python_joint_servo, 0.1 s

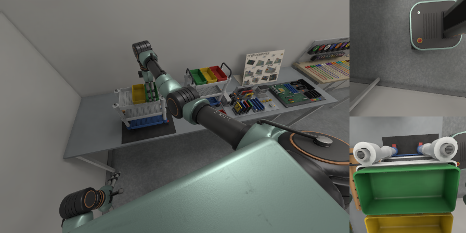R joints 64 -13 41 -6 -105 -159, 676 -106 334, 1 0 -100, -98 18 -1, 126, tips 0 -90 136, 12 88 137, -12 88 137. L joints -36 8 135 16 -95 0, 234 217 136, 3 -16 -99, -99 11 -5, 126, tips 0 102 126, 12 -102 129, -12 -101 130. Torso joints 829. Base. Head -23 55. Camera 120 -28 828, 53 -22 -82, -39 -92 0
right.servo_j([1.113, -0.228, 0.715, -0.104, -1.824, -2.784])
right.gripper.move(0.126)
right.move_thumb(0.000, -0.090, 0.136)
right.move_index(0.012, 0.088, 0.137)
right.move_middle(-0.012, 0.088, 0.137)
left.servo_j([-0.624, 0.139, 2.348, 0.274, -1.667, 0.006])
left.gripper.move(0.126)
left.move_thumb(0.000, 0.102, 0.126)
left.move_index(0.012, -0.102, 0.129)
left.move_middle(-0.012, -0.101, 0.130)
torso.move(0.829)
base.move(0.000, 0.000, 0.000)
head.move(-0.402, 0.960)

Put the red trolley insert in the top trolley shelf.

right.servo_j([1.115, -0.203, 0.799, -0.053, -1.885, -2.666])
right.move_thumb(0.000, -0.087, 0.138)
right.move_index(0.012, 0.086, 0.139)
right.move_middle(-0.012, 0.086, 0.139)
left.servo_j([-0.624, 0.136, 2.348, 0.271, -1.668, 0.004])
left.move_thumb(0.000, 0.101, 0.126)
left.move_middle(-0.012, -0.101, 0.129)
